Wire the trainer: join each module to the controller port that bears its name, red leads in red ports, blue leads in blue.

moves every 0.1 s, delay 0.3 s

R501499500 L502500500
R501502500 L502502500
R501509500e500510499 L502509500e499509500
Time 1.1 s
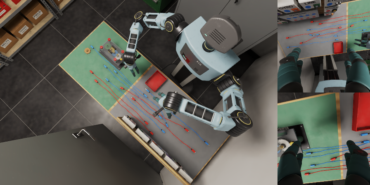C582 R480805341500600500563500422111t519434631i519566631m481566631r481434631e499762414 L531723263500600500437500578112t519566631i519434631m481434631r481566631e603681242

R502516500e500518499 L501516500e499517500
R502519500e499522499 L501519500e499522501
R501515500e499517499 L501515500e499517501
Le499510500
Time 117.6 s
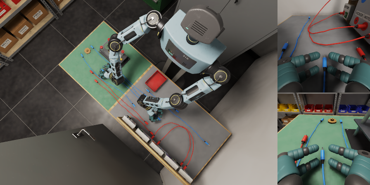C582 R417832346429547552559500581017t519483609i519517608m481517608r481483609e459745364 L538832244563547438430501429015t519517608i519486608m481483608r481515608e558753272

Lr500505503
Lm500495505r500508505
hold
Rt500505500i500495500m500496500r500504500 Lt500496501i500504501m500503502r500497502
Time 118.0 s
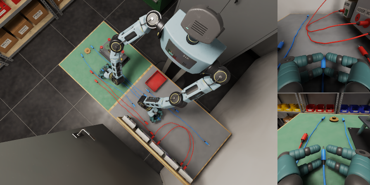C582 R416835346428547551558500582011t519485609i519513608m481513608r481487608e461749364 L538835243563547438430500429003t519511606i519492605m481490605r481508605e559755275

Lm500504501r500496501
Rt500505500i500495500m500496500r500505500 Lt500495500
Rt500505500i500495500m500496500r500505500 Lt500495500i500505500m500505500r500495500
Rt500505500i500495500m500496500r500505500 Lt500495500i500505500m500505500r500495500
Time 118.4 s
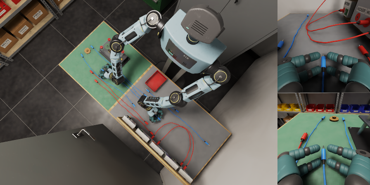C582 R416835346428547551558500582012t519486609i519514609m481514609r481486609e461749364 L538835243562548438429500429012t519514609i519486609m481487608r481514608e558756275

Rt500505500i500495500m500501500r500499500 Lt500495500i500505500m500499500r500501500
Rt500502499i500497498m500496498r500504498 Lt500499498i500502498m500503498r500497498
Rt500507494i500488490m500486490r500514490 Lt500492493i500512490m500513490r500487490
Rt500513487i500480479m500478480r500522480 Lt500487486i500520479m500521480r500479480
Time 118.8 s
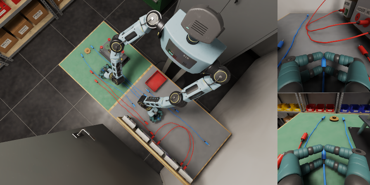C582 R416835346428547551557500582000t519493609i519508609m481510609r481490609e461749364 L538835243562548438429500429000t519507609i519492609m481490609r481510609e558755275

Rt500516482i500477471m500475470r500525470 Lt500483483i500523472m500525471r500475471
R501499501i500478473 L502500500i500522473m500525470r500475470
R501494501t500515484r500525469 L502495500
R501487500t500515485 L502487499t500485485
R503473498500499500500t500515486 L503473498499501500500
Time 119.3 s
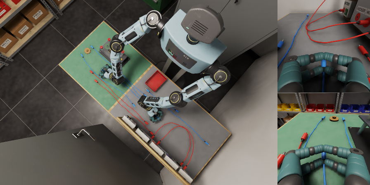C582 R416835346428547551557500582000t519495607i519504607m481509609r481491609e461749364 L538836243562548438429500429000t519504607i519495607m481491609r481509609e558755275

R507461495500498500500 L505461497500503500500
R515452490500495500500 L508453493500506500500
R523449483501492500500 L511449489500509500500
R529448478501490500500t500515485 L514449486500511499500
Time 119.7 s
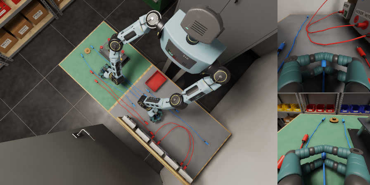C582 R416832345427547550557500582000t519496606i519504607m481509609r481491609e459746366 L538832242562548438429500430000t519504607i519495607m481491609r481509609e559753271

R532449474501489501500 L516449484500513499500
R534450473500488501500 L516450483500514499500
R535450473500488501500e496476492 L516450483499514499500
R535451473501487501500 L516450483499514500500
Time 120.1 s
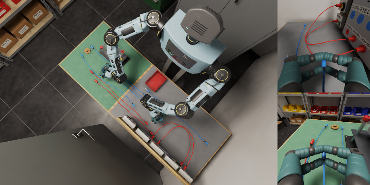C582 R423815340424547544550500587000t519496606i519504607m481509609r481491609e454736370 L540816239555548432422500437000t519504607i519495607m481491609r481509609e565739256

R534451473501488501500 L516451484499514500500e527455480
R534452473501488501500 L515452484500514499500
R532454475501489500500e502474482 L514455485500513499500
R526463480501491500500e504471479 L511464489500510499500
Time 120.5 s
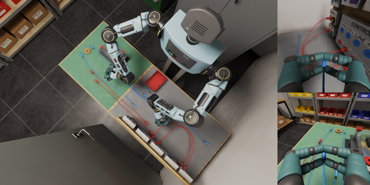C582 R434799331418547532537500593000t519496606i519504607m481509609r481491609e452728369 L545799233543548423413500451000t519504607i519495607m481491609r481509609e574725245

R519474486500493500500e504474482 L508474492499507499500
R511486492 L505486496
hold
hold
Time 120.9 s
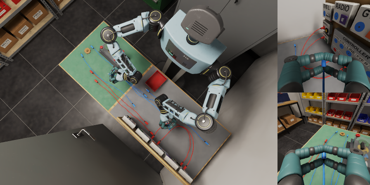C582 R444783322414547521524500597000t519496606i519504607m481509609r481491609e452720364 L549784228530548418406500466000t519504607i519495607m481491609r481509609e584711240

R500499501 L500499501500500500500
hold
hold
hold
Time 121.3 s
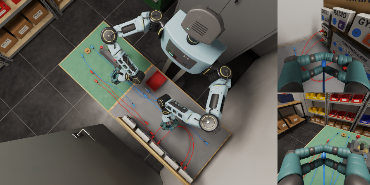C582 R447780320414547518520500598000t519496606i519504607m481509609r481491609e453716361 L550780227528547416405500469000t519504607i519495607m481491609r481509609e586708240

hold
hold
R500501502 L500499502
hold
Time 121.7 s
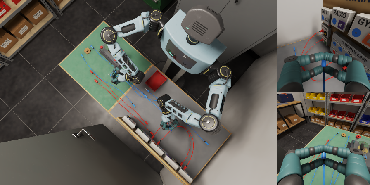C582 R447780320414547518521500598000t519496606i519504607m481509609r481491609e453716361 L550780227528547416405500469000t519504607i519495607m481491609r481509609e586708240

R501500501
L501500501
hold
hold
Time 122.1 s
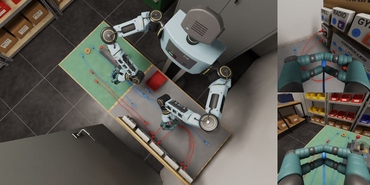C582 R447780320414547518521500598000t519496606i519504607m481509609r481491609e453716361 L550780227528547416405500469000t519504607i519495607m481491609r481509609e586708240

hold
hold
hold
B500502503
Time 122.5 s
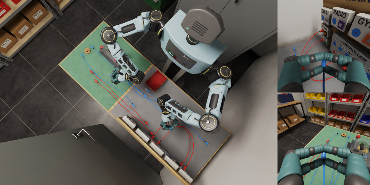C582 R447780320414547518521500598000t519496606i519504607m481509609r481491609e453716361 L550780227528547416405500469000t519504607i519495607m481491609r481509609e586708240

B499511513
B497524530
R505498498 B494538546
B492547558
B491553564
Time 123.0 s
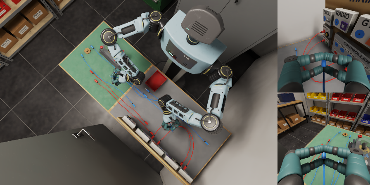C582 R449781316413548516518500598000t519496606i519504607m481509609r481491609e454716358 L555780226530547417406501466000t519504607i519495607m481491609r481509609e589708239

B491554566
B492550561
R496500505500500500500 B493541552
B495530538
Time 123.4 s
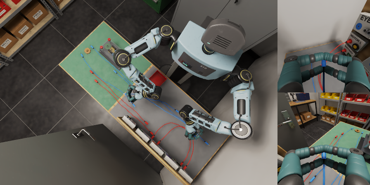C582 R479780282412547500500500600000t519496606i519504607m481509609r481491609e472716329 L599781212544548424413500450000t519504607i519495607m481491609r481509609e626708233

R495501503 B498516521
hold
hold
hold
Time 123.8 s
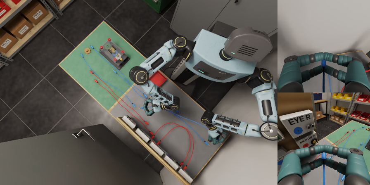C582 R504780262412546488486499599000t519496606i519504607m481509609r481491609e494716304 L633780209554548431421500439000t519504607i519495607m481491609r481509609e660708233

hold
hold
hold
hold
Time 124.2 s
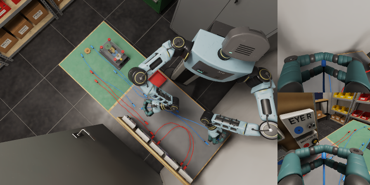C582 R502781262413547488486500599000t519496606i519504607m481509609r481491609e495716303 L631780209555547431421501438000t519504607i519495607m481491609r481509609e662708234

hold
hold
hold
hold
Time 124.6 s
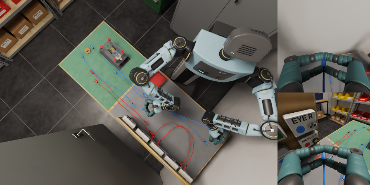C582 R504780261412547488486500599000t519496606i519504607m481509609r481491609e495716302 L633780209554548431421500438000t519504607i519495607m481491609r481509609e662708234

hold
R505500496500498500500 L498498498500504499500
R509502491500496500500 L493496494500508498500
R516504484500493500500 L487494489500513497500
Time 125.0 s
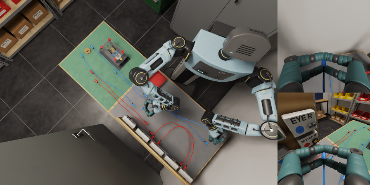C582 R503780261412547488486500599000t519496606i519504607m481509609r481491609e495716302 L632780209554547431421500438000t519504607i519495607m481491609r481509609e662708234

R521505479500491500500 L483493485500517497500
R526505475500489500500 L480492482499521496500
R528505473499489500500 L479490481499523496500
R529506472500488500500 L478490480500524496500
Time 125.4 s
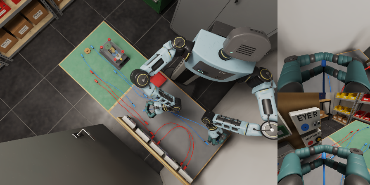C582 R507781257413547483481499598000t519496606i519504607m481509609r481491609e497716300 L630779206548546426416502446000t519504607i519495607m481491609r481509609e661706234

R528506472500488500500 L477490480500524496500e513495502
R528506471500487500500 L477490481500524495500e521503501
R528506471499488499500 L477490481499524495500e522505501
R529506471499488499500 L478490481499524496500
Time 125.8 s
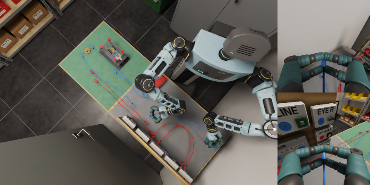C582 R516783248416546473469499595000t519496606i519504607m481509609r481491609e504718294 L622776199529544415405507470000t519504607i519495607m481491609r481509609e661702234

R529506472499488499500 L478490481499524496500
R528507472500487500500 L477490482500524496500
R528507472500487500500 L477490483500524495500
R528506472500487500500 L477490483500524496500
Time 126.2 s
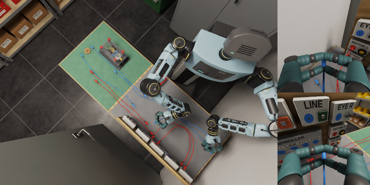C582 R526785237421547461456500590000t519496606i519504607m481509609r481491609e511719288 L613773192508543410401512497000t519504607i519495607m481491609r481509609e668702235

R528506472500487499500 L477490483499524496500
R528506472499487499500 L477490483499524496500
R528506472499487499500 L478491483500524495500
R528507472499488500500 L477491483500524495500
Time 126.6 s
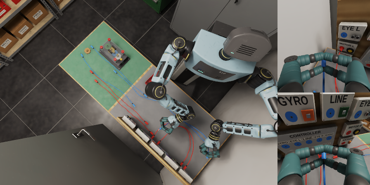C582 R536788227427547450443499582000t519496606i519504607m481509609r481491609e518721284 L605770185485543411405518525000t519504607i519495607m481491609r481509609e672698237

R525508472500488500500 L477493483500523496500
R518513473500490500500 L478500482500520497500
R510519474500491499500 L478509481500516497500
R499525476 L478518480500510498500
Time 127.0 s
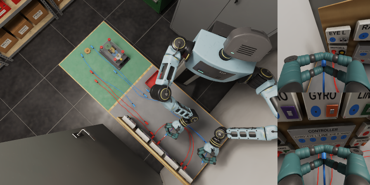C582 R546791216435547440432500574000t519496606i519504607m481509609r481491609e525722281 L596767179463544418417523550000t519504607i519495607m481491609r481509609e674695238

R490527477499496499500 L478523480500506499500
R485523481 L480521482
R485517485 L485516486
R489509491 L490509491
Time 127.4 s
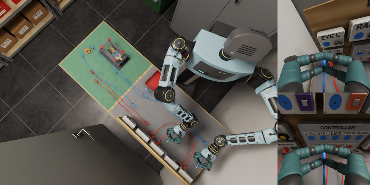C582 R550797207440547435426500567000t519496606i519504607m481509609r481491609e531727280 L589771172451546426427526564000t519504607i519495607m481491609r481509609e672697237

R493504496500500500500 L494504496
R496500499
L498499500
L499499501
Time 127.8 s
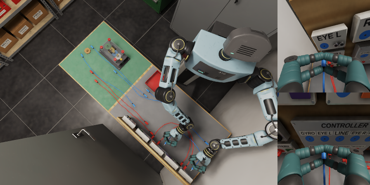C582 R545803201441547434425500566000t519496606i519504607m481509609r481491609e533731281 L584776167450546427428526565000t519504607i519495607m481491609r481509609e665703235

hold
hold
hold
hold
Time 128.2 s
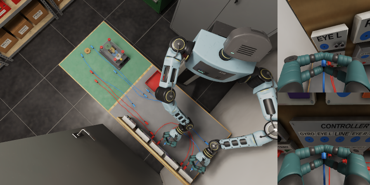C582 R545803201441547434425500567000t519496606i519504607m481509609r481491609e533732281 L583776166450546426428526565000t519504607i519495607m481491609r481509609e664703234

hold
R499499502 L499499502
hold
hold
R499499502
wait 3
R495499498501500499500 L496499498
R492500494 L492499494
R489500492501500498500 L489499492
R490500493 L489498493
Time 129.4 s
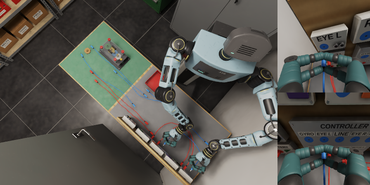C582 R545803201441547434425500567000t519496606i519504607m481509609r481491609e533732281 L583776166450546426428526565000t519504607i519495607m481491609r481509609e664703234

R491499494501500499500 L491498494
R493499495 L493498495
R493499495 L494499495
R493500495 L494499495
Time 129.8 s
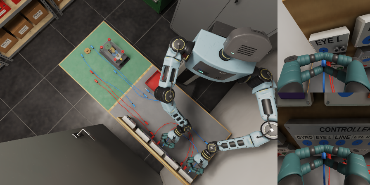C582 R541803198442549435425500567000t519496606i519504607m481509609r481491609e532732281 L580776163450546426428526565000t519504607i519495607m481491609r481509609e661704234

R492500494 L493500494
R491500494 L492500493
R489500492 L490500491
R488501491 L490501490
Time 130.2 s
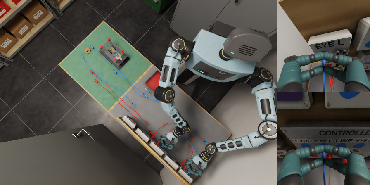C582 R540803196442549435425500567000t519496606i519504607m481509609r481491609e532732281 L578776161450546426428526565000t519504607i519495607m481491609r481509609e658705234

R488501491 L490500491
R487501490 L490501490
L490501490
R487502491m500475470
